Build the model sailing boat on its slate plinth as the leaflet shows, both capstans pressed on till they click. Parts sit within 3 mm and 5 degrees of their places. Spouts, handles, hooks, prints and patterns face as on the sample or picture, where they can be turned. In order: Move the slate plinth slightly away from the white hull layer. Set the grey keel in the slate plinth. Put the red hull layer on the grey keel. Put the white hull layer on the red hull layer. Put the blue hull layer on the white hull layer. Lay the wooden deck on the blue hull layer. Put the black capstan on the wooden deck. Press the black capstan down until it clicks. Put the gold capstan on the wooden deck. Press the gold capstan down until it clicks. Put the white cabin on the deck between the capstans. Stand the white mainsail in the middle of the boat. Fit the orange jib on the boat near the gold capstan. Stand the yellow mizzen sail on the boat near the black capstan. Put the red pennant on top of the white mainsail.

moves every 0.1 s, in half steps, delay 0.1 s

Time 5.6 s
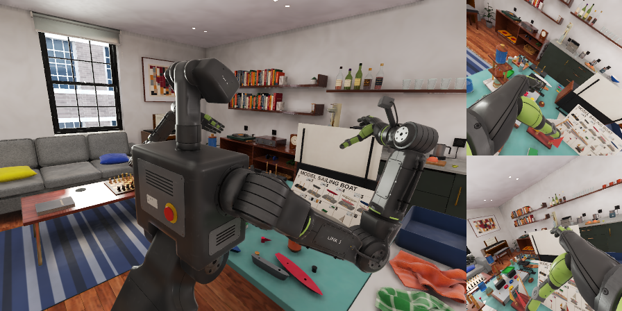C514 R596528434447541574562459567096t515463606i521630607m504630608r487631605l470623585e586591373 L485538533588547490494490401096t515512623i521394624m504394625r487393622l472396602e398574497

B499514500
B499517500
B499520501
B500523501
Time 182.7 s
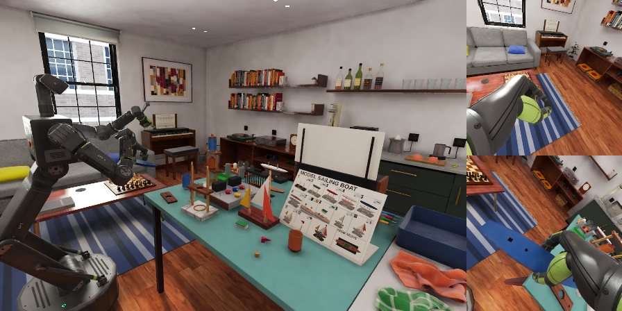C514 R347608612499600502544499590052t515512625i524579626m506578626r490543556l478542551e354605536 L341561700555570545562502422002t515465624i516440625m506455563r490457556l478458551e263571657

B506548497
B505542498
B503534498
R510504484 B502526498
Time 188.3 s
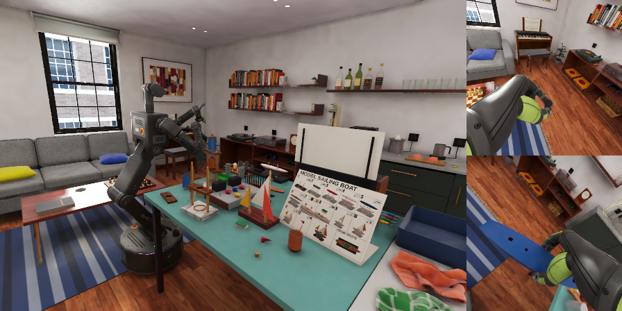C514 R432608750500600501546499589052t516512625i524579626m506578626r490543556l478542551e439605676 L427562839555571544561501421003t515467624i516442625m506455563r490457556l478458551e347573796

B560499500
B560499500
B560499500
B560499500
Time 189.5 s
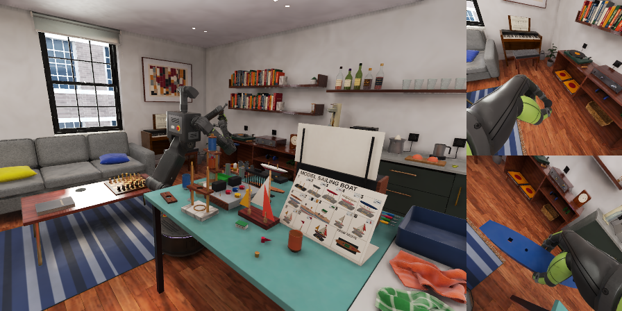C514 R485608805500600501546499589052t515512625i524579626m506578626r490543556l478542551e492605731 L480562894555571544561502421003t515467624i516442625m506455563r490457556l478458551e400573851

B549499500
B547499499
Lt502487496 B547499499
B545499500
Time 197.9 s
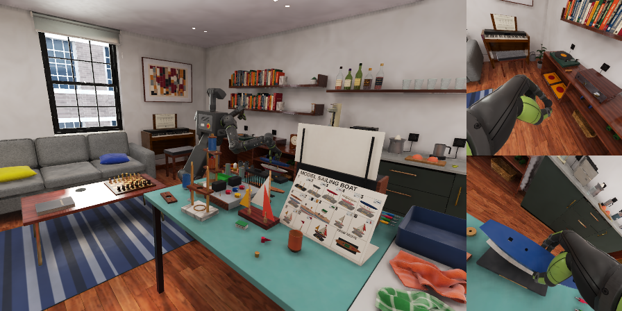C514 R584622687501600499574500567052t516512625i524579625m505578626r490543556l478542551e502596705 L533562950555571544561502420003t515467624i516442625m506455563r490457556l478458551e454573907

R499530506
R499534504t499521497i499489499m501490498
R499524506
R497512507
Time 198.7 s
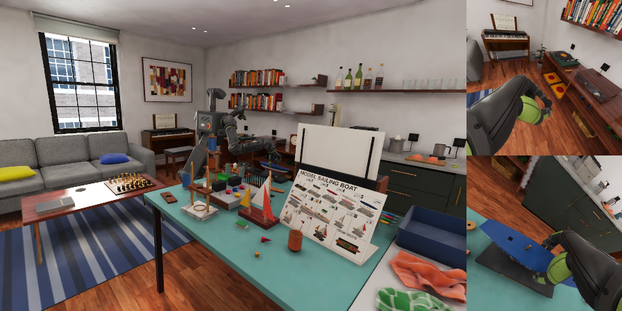C514 R584631687501600499574500567052t516513625i525579625m506579626r490543556l478542551e501599707 L534562950555571544561502420003t515467624i516442625m506455563r490457556l478458551e454573907

Rt500515498i499491499m500491498
Rt500505500i500497500m500497500
Rt500499500i500501500m500501500
Rt500497500i500503500m500503500
Rt500495500i500505500m500505499
Rt499493500i499507500m500508499r500500503l500499504
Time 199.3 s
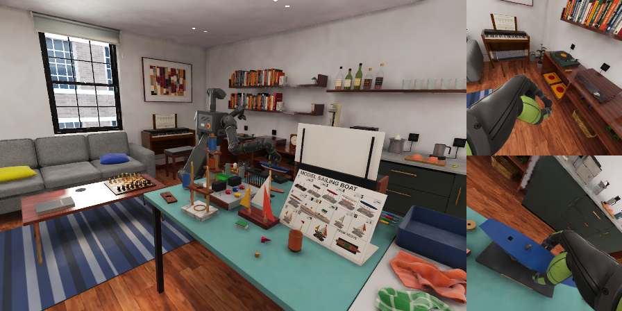C514 R584631687501600499574501568057t516511625i525582625m506582627r490543556l478542551e501599707 L534562950555571544561502420003t515467624i516442625m506455563r490457556l478458551e454573907

R500490510t499496500m500506499r500499504l500499503
Ri499502500m500503499r500498507l501498506
Rr500499504l500499503
Rm500499500r500501503
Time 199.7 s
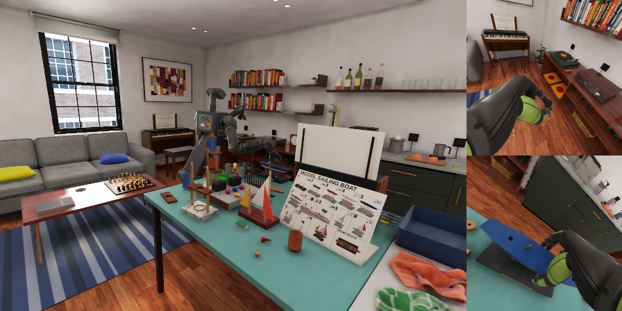C514 R583630687501600499574501568068t515506625i524588625m506588625r490541561l478540555e501599707 L534562950555571544561502420003t515467624i516442625m506455563r490457556l478458551e454573907

R499490508r500500502l500500502
R499480508
R499464508r500500502
R499440508500500498500r500500502l501500502
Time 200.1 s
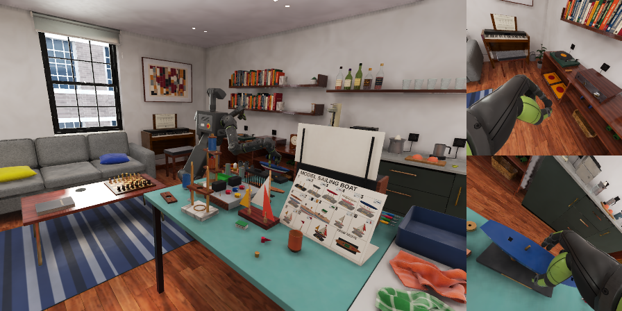C514 R583629687500600499574501568067t515506625i524588625m506588625r490541564l478539558e501599707 L534562950555571544561502420003t515467624i516442625m506455563r490457556l478458551e454573907

R499424508500504498500
R499436504500516498500r500499501
R498460500500530500500
R495476497500536500500
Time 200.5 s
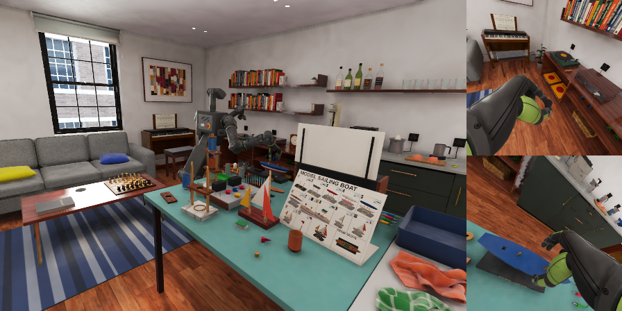C514 R583616687500600499580500560067t515506625i524588625m506588625r490541566l479539559e502595705 L533562950555571544561502420003t515467624i516442625m506455563r490457556l478458551e454573907

R495480497500538498500
R495484497500538498500
R495486497500536498500
R495484495500538498500
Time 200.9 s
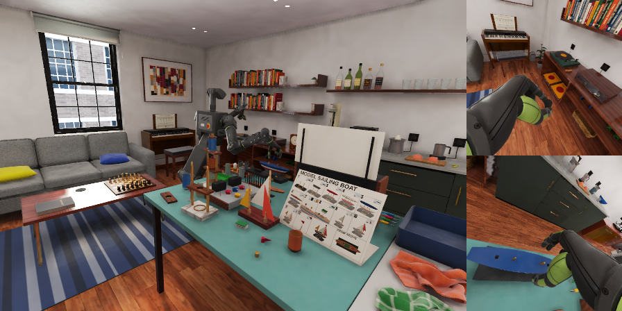C514 R583612685500600498594500535067t515506625i524588625m506588625r490540566l479539559e499598706 L533562950555571544561502420003t515467624i516442625m506455563r490457556l478458551e454573907

R495484495500538500500
R495484497500538500500
R495486497500536498500
R495488495500536498500
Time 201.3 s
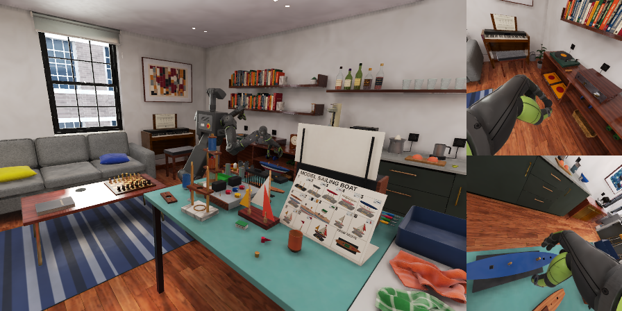C514 R583609684500600498600500507067t515506625i524588625m506588625r490540566l479539559e497599706 L533562950555571544561502420003t515467624i516442625m506455563r490457556l478458551e454573907

R493490495500538500500
R493492493500538500500
R495496491500538498500
R495500491500536498500
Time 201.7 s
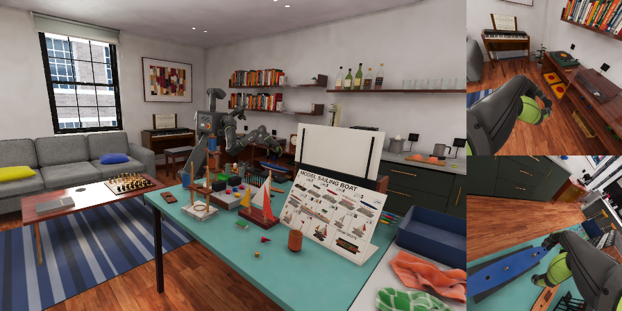C514 R582607682500600497598499478067t515506625i524588625m506588625r490540566l479539559e496601707 L533562950555571544561502420003t515467624i516442625m506455563r490457556l478458551e454573907

R493504491500536500500
R493506491502538500500e522494499
R492506489502538500500
R492504487500538500500
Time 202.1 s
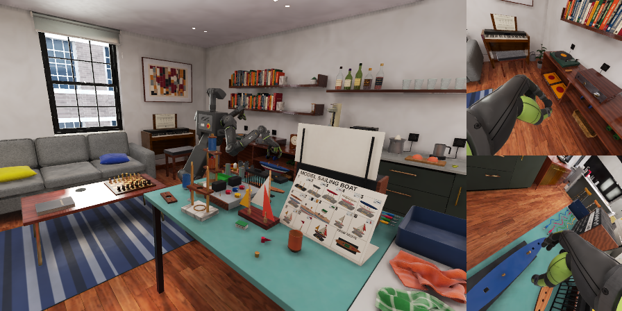C514 R581608679500600498587499451067t515506625i524588625m506588625r490540566l479539559e496602708 L534562950555571544561502420003t515467624i516442625m506455563r490457556l478458551e454573907

R492504489498538498500
R493506491500536498500
R492506489500536500500
R494506489500538500500
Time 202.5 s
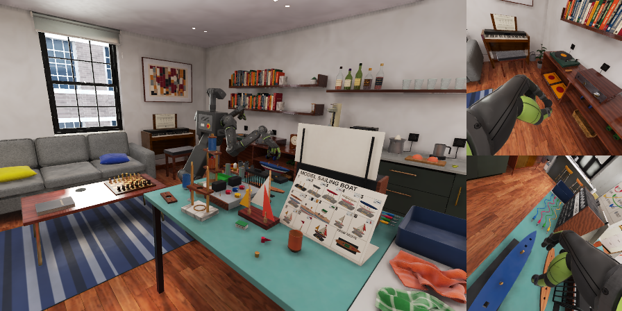C514 R580609676500600497570498429067t515506625i524588625m506588625r490540566l479539559e497603709 L533562950555571544561502420003t515467624i516442625m506455563r490457556l478458551e454573907

R494506487500538500500
R494506489500536500500
R492504489500538500500
R492504489500538500500
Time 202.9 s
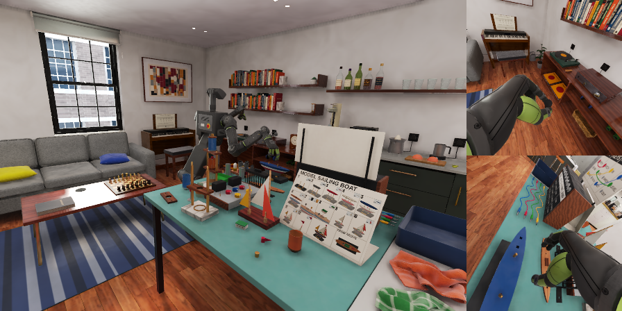C514 R579611673499600497547498412067t515506625i524588625m506588625r490540566l479539559e501604710 L534562950555571544561502420003t515467624i516442625m506455563r490457556l478458551e454573907

R492506487500538500500
R492508487500536498500
R491512483500536498500
R488518478500538500500e538482498
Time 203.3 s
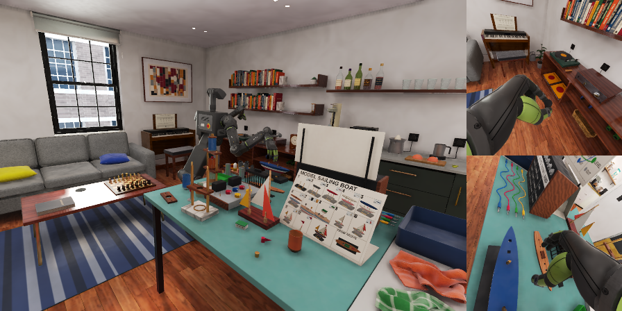C514 R578612670500600498520498402067t515506625i524588625m506588625r490540566l479539559e505603712 L534562950555571544561502420003t515467624i516442625m506455563r490457556l478458551e454573907

R487524472500538500500
R484532464500538500500
R481536458500536500500
R481540454498538500500
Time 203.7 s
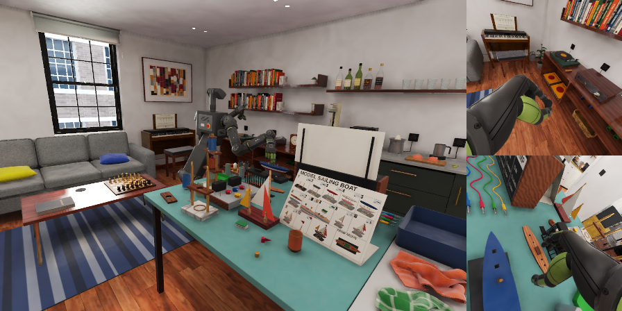C514 R576618663499600498491498400067t515506625i524588625m506588625r490540566l479539559e508603712 L534562950555571544561502420003t515467624i516442625m506455563r490457556l478458551e454573907

R483540456498538498500
R483536458497536496500
R485534456497534496500
R491528457497534494500
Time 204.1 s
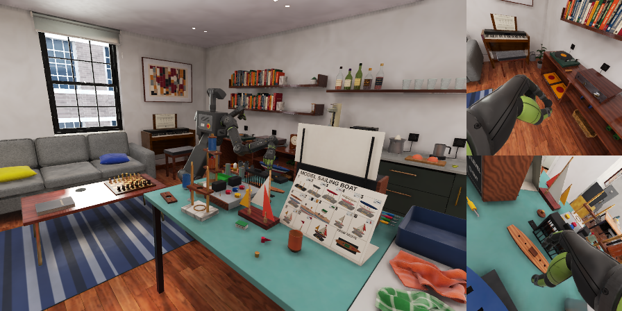C514 R572628652499600498463497407067t515506625i524588625m506588625r490540566l479539559e512602713 L534562950555571544561502420003t515467624i516442625m506455563r490457556l478458551e454573907

R498522460495532491500
R503522465492524489500
R508520472492516489500
R512510484
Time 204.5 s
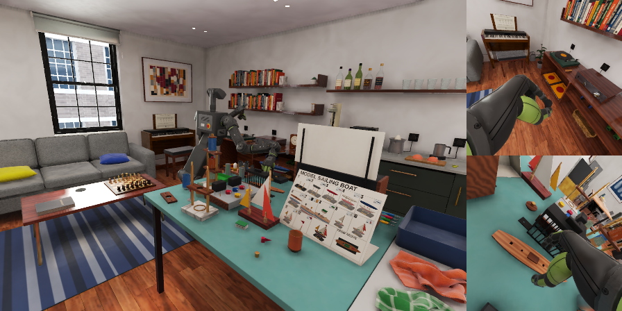C514 R569638642499600498442498419067t515506625i524588625m506588625r490540566l479539559e518599713 L534562950555571544561502420003t515467624i516442625m506455563r490457556l478458551e454573907

R519490495490496489500
R525472504488492488500
hold
R533452507
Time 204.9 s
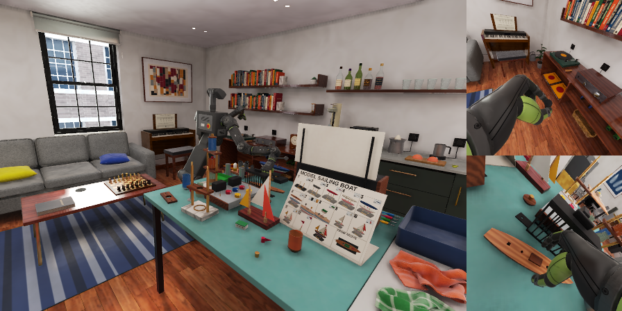C514 R566646640497600499438498421067t515506625i524588625m506588625r490540566l479539559e519598713 L534562950555571544561502420003t515467624i516442625m506455563r490457556l478458551e454573907

hold
hold
R531458503
R529466502
R526476498
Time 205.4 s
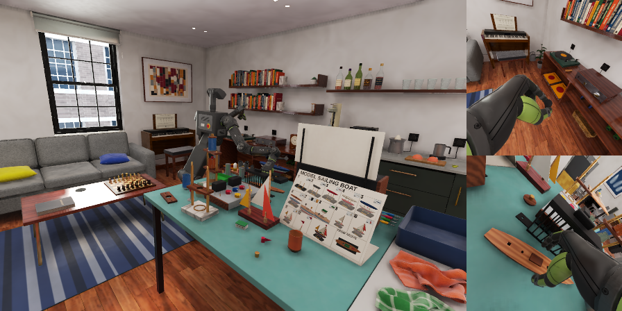C514 R566646640498600499438497421067t515506625i524588625m506588625r490540566l479539559e519598713 L534562950555571544561502420003t515467624i516442625m506455563r490457556l478458551e454573907

R526480498488490486500
R530476499
R535470503487490484500
R541464504
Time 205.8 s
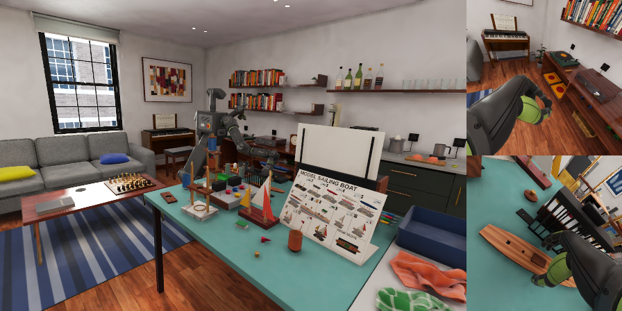C514 R565652639497600499438497421067t515506625i524588625m506587625r490540566l479539559e519599714 L533562950555571544561502420003t515467624i516442625m506455563r490457556l478458551e454573907

R543460503
hold
R543444505
Rt500501500
hold
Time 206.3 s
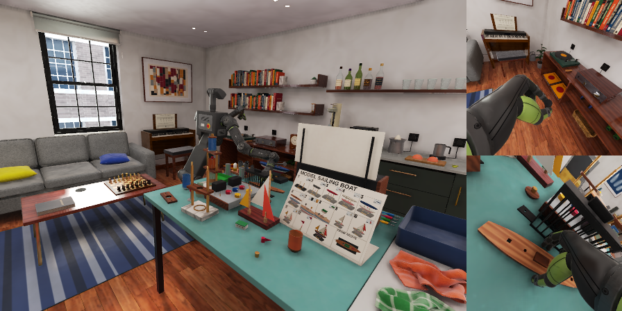C514 R564655638497600499438497422067t515505625i524588625m506587625r490540566l479539559e519599714 L533562950555571544561502420003t515467624i516442625m506455563r490457556l478458551e454573907

Rt500504500i500495500m500495500
hold
Rt500504500i500495500m500495500
Rt500505500i500495500m500495500
Ri500495500m500495500
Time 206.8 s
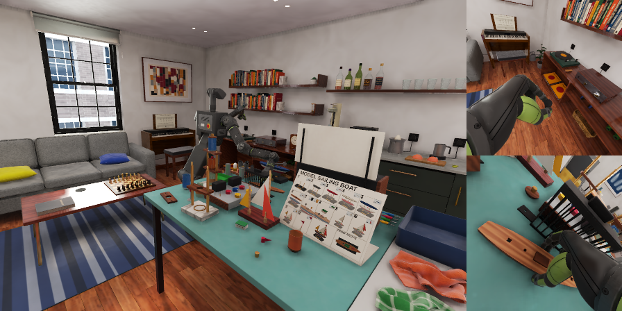C514 R564655639497600499438498422061t515507624i524583625m506583625r490540566l479539559e519599714 L533562950555571544561502420003t515467624i516442625m506455563r490457556l478458551e454573907

Rt500505500i500495500m500495500
Rt500505500i500495500m500495500
Rt500502500i500499500m500499500
Rt500510500i499497500m500496499r500500499l500500499
Rt501518499i499493499m500493498r500500497l500500497
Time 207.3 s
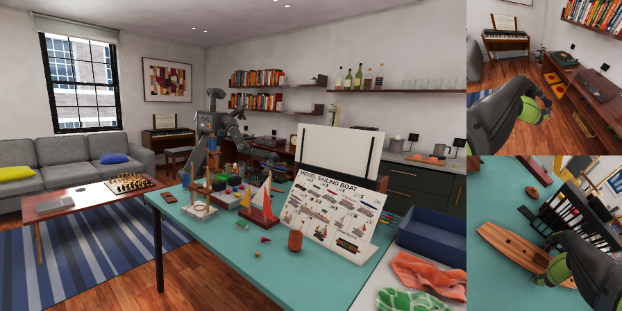C514 R564655638497600499438498422056t515508624i524578626m506578626r490540566l479539559e519599714 L534562950555571544561502420003t515467624i516442625m506455563r490457556l478458551e454573907

Rt501523497i499491498m500491497l501500497
Rr500500497
Rt501523497i499489498m499489497r500500497l501501498
Rl501501498
Rr500500497l500500498
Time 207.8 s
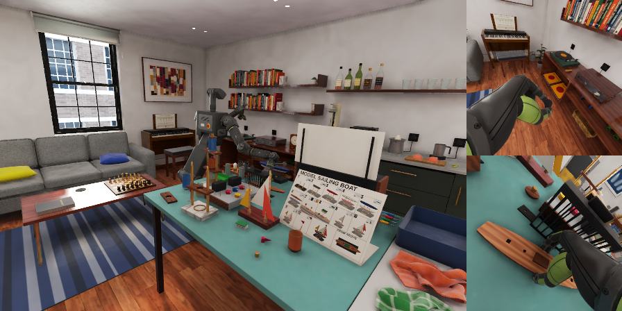C514 R564655639497600499438498422053t515510624i524577625m506577625r490540562l479540556e519599714 L534562950555571544561502420003t515467624i516442625m506455563r490457556l478458551e454573907

Rr500501497l500500498
R543434505
R544426507488490486500m500490498r500501497l500501498
R549412513490490485500
R550406521490490487500
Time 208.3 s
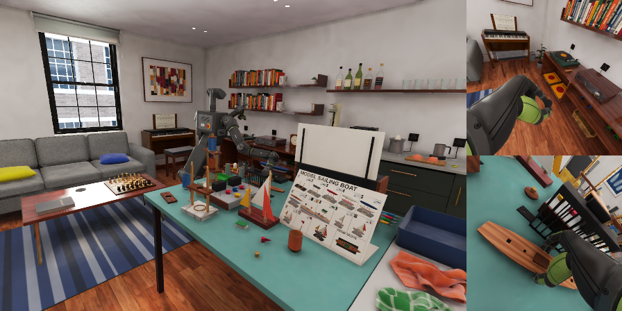C514 R564654639497600499438498422053t515510624i523577625m506577625r490541558l478540553e519599714 L534562950555571544561502420003t515467624i516442625m506455563r490457556l478458551e454573907

R548408523r500501499l500501498
R546420519
R540436512
Rr500501499
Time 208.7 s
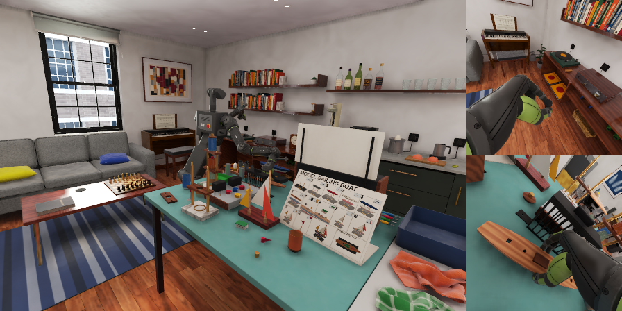C514 R567646642496600500438497422053t515510624i523577625m506577625r490542557l478542551e519599714 L533562950555571544561502420003t515467624i516442625m506455563r490457556l478458551e454573907

hold
hold
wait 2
R529456506490492487500
hold
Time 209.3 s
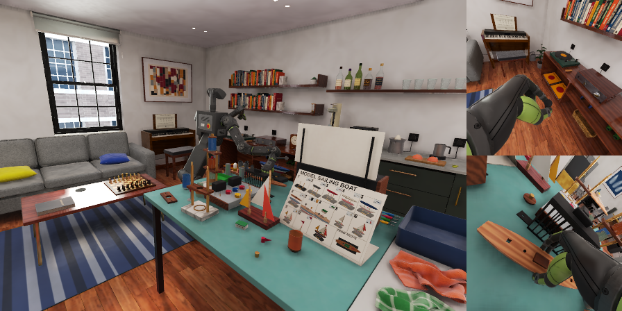C514 R567645642497600499438497421053t515510624i523577625m506577625r490543556l478542550e520599714 L534562950555571544561502420003t515467624i516442625m506455563r490457556l478458551e454573907

hold
hold
R530450510490488487500
R528444512492482487500 Lt500488497
R525436516493474491500
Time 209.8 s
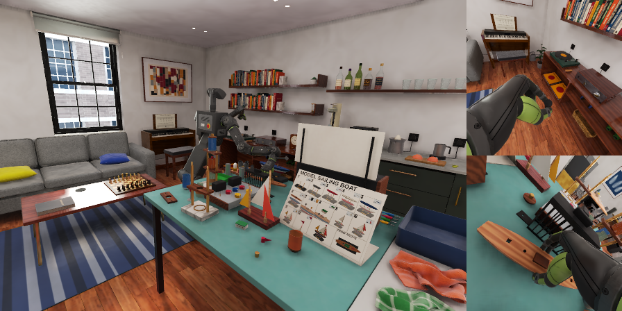C514 R567645642496600500439497421053t515510624i523577625m506577625r490543556l478542550e519599714 L534562950555571544561502420003t515467624i516442625m506455563r490457556l478458551e454573907

R521428521493468493500
R520426523495462493500e504482487
R516428524497462494500e504478485 Lt502487496
R512432524497462496500
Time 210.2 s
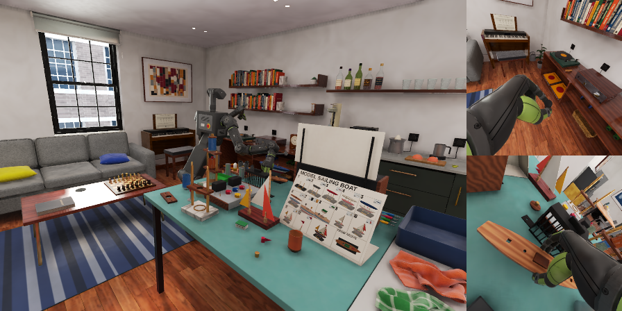C514 R568637645496600499455498411053t515510624i523577625m506577625r490543556l478542550e513602713 L534562950555571544561502420003t515467624i516442625m506455563r490457556l478458551e454573907

R510436525497464496500
R510442525498464498500
R506444523500464498500
R503446522502466500500
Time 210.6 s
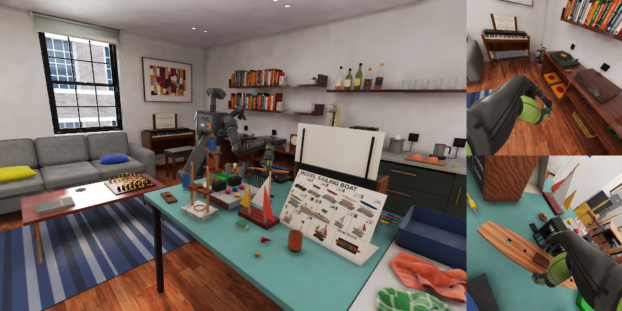C514 R569625649497600498479497402053t515510624i523577625m506577625r490543556l478542550e508602711 L533562950555571544561502420003t515467624i516442625m506455563r490457556l478458551e454573907

R503446520500466500500
R505448519500466500500
R503452520500466500500
R503458520502466500500e512474486
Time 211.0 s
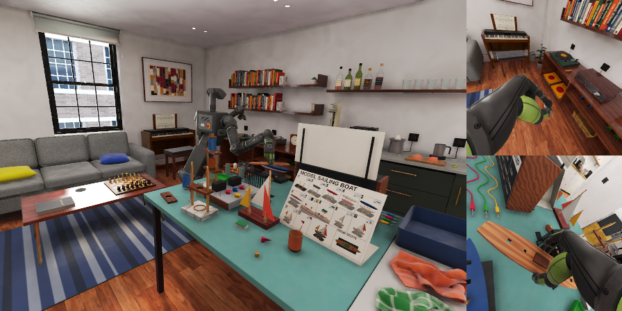C514 R571614653497600497505497400053t515510624i523577625m506577625r490543556l478542550e505600709 L533562950555571544561502420003t515467624i516442625m506455563r490457556l478458551e454573907

R503464520502466500500
R503470520502466500500
R503476520500466500500
R503482520500466498500
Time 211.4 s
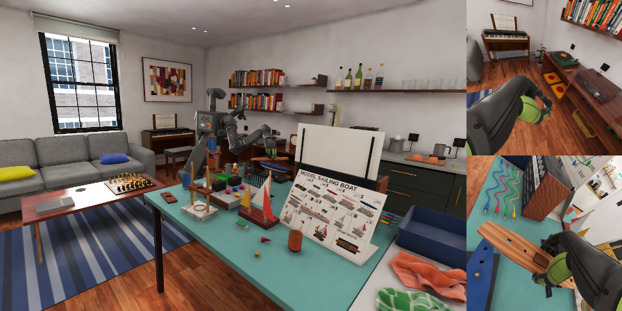C514 R572606657497600497530498405053t515510624i523577625m506577625r490543556l478542550e502598707 L533562950555571544561502420003t515467624i516442625m506455563r490457556l478458551e454573907

R505486521502466498500t500522497
R505486519502466500500
R503486520502466500500
R503486520500466500500
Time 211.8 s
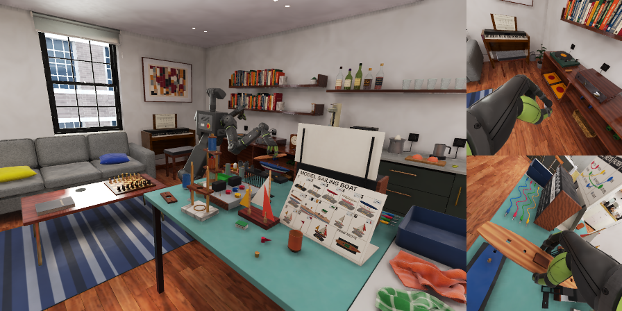C514 R574602661498600497554498416053t514510624i523577625m506577625r490543556l478542550e500598706 L533562950555571544561502420003t515467624i516442625m506455563r490457556l478458551e454573907

R503486520500466498500
R503486522502466498500
R503486522502466500500
R505486519502468500500e517480489
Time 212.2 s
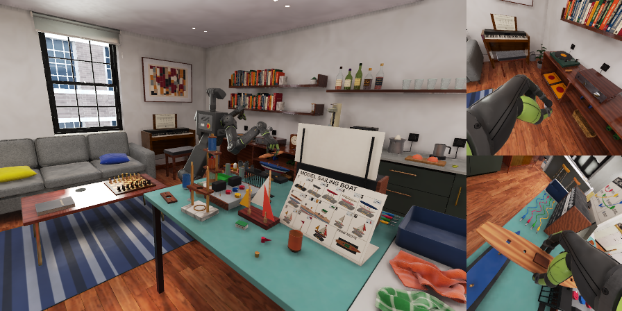C514 R575599665499600497574498432053t514510624i523577625m506577625r490543556l478542550e499598706 L533562950555571544561502420003t515467624i516442625m506455563r490457556l478458551e454573907

R505486519502468500500
R503486520500466498500
R503486522500464498500
R503486522502466500500
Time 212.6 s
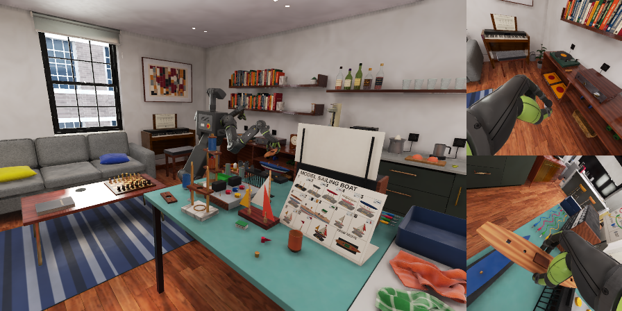C514 R577597668500600497588498453053t514510624i523577625m506577625r490543556l478542550e498596705 L533562950555571544561502420003t515467624i516442625m506455563r490457556l478458551e454573907

R505488521502466500500
R505494519502466500500
R503498520502466500500
R503504522502466500500
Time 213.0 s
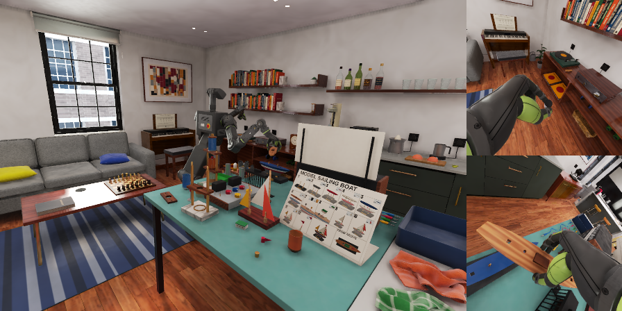C514 R579595672501600497597499477053t514510624i523577625m506577625r490543556l478542550e500594704 L533562950555571544561502420003t515467624i516442625m506455563r490457556l478458551e454573907

R503510522500466498500
R503518520500466498500t502522497m500489497
R503522520502466500500
R503524522502466500500
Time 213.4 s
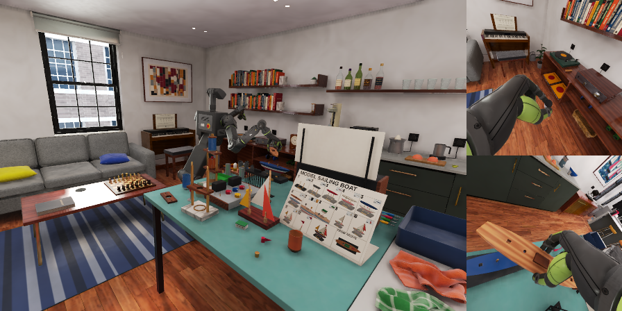C514 R580597676501600497600499503053t514510624i523577625m506577625r490543556l478542550e500594704 L533562950555571544561502420003t515467624i516442625m506455563r490457556l478458551e454573907

R503526522502466498500
R501526522502468500500
R501524522500466500500
R503524522500466498500
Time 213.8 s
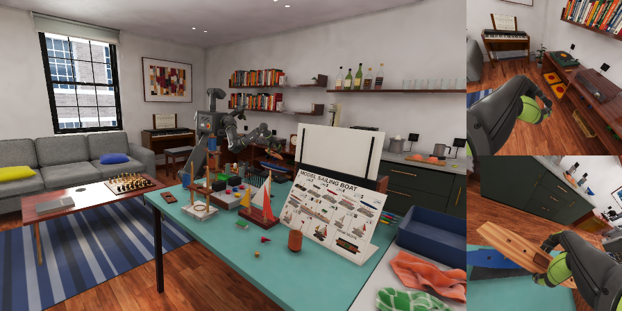C514 R582603680502600499596499528053t515510624i524577625m506577625r490543556l478542550e501595704 L534562950555571544561502420003t515467624i516442625m506455563r490457556l478458551e454573907

R503524520502466498500
R503524522502466500500
R504524524500466500500
R504528524500468498500
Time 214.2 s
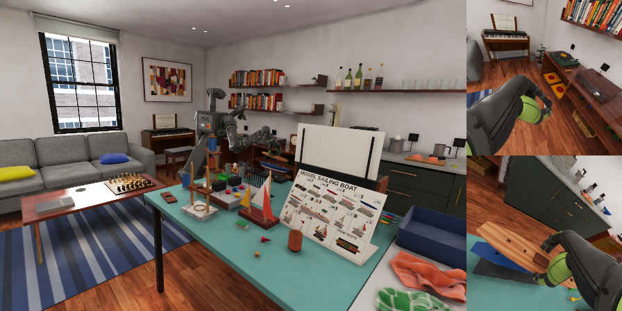C514 R583609684502600500586498552053t515510624i524577625m506577625r490543556l478542550e503595705 L533562950555571544561502420003t515467624i516442625m506455563r490457556l478458551e454573907

R503530520500472498500
R500530514500482498500
R500524510
R497512509
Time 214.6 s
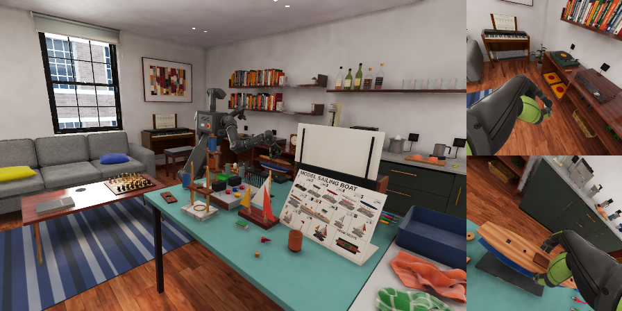C514 R584617687502600500574499567053t515510624i524577625m506577625r490543556l478542550e504596706 L534562950555571544561502420003t515467624i516442625m506455563r490457556l478458551e454573907

hold
hold
R499492506
hold
R501498506497500496500
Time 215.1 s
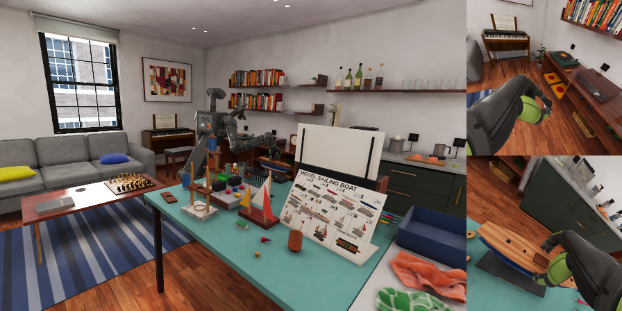C514 R584619688502600500574498567053t515510624i524577625m506577625r490543556l478542550e504597706 L533562950555571544561502420003t515467624i516442625m506455563r490457556l478458551e454573907

R501504506
R499508506
R499510506t503522497i500490499
R499514506497498496500
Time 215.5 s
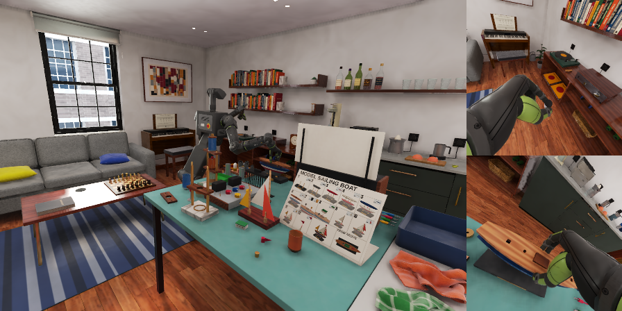C514 R584621687502600500575498567053t515510624i524577625m506577625r490543556l478542550e503598707 L533562950555571544561502420003t515467624i516442625m506455563r490457556l478458551e454573907

R499516508
R499518506 Lt502486496i502512496
R499512506
R499504506
